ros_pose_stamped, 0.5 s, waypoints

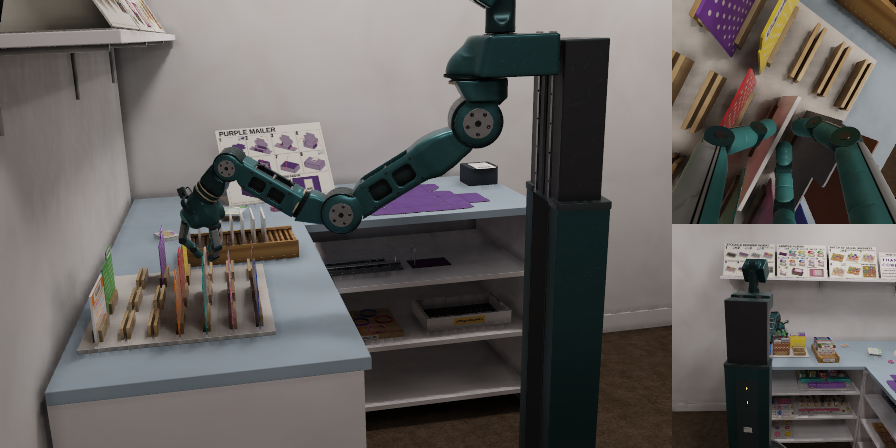R 685 -113 118, 4 -34 -94, -99 -13 0, 20, tips 0 -19 152, 16 9 153, -16 9 153. Base. Camera 404 1506 603, -1 -97 -26, -100 3 -4
pose: {position: {x: 0.6854, y: -0.1126, z: 0.1177}, orientation: {x: 0.742, y: -0.648, z: 0.129, w: 0.116}}
gripper: {position: 0.0203}
thumb: {thumb_x: 0.0000, thumb_y: -0.0186, thumb_z: 0.1523}
index: {index_x: 0.0162, index_y: 0.0093, index_z: 0.1525}
middle: {middle_x: -0.0156, middle_y: 0.0090, middle_z: 0.1527}
base: {forward: 0.0000, left: 0.0000, turn_left: 0.000}

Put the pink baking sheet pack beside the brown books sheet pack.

pose: {position: {x: 0.6869, y: -0.1121, z: 0.1120}, orientation: {x: 0.742, y: -0.648, z: 0.130, w: 0.115}}
gripper: {position: 0.0025}
thumb: {thumb_x: 0.0000, thumb_y: -0.0104, thumb_z: 0.1523}
index: {index_x: 0.0076, index_y: 0.0043, index_z: 0.1527}
middle: {middle_x: -0.0065, middle_y: 0.0036, middle_z: 0.1529}
